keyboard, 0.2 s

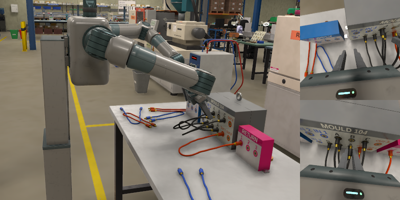R 347 556 1608, 55 82 17, 30 0 -95, 17. L 255 521 1808, 34 93 11, 30 0 -95, 32. Base. Camera 1544, 1 28 96, 100 -3 0

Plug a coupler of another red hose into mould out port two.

R> d13 w3 x17
